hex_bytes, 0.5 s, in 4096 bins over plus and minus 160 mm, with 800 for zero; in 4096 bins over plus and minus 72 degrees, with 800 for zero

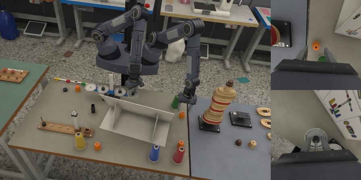R 48 1013 1007, 0 100 0, -78 0 -62, 36. L 385 1030 885, -2 99 -13, -99 0 15, 60. Base. Camera 1099, 4 70 71, 100 -6 0

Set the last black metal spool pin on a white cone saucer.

7FB80E40E800800800AC1800800800800800800754800800800
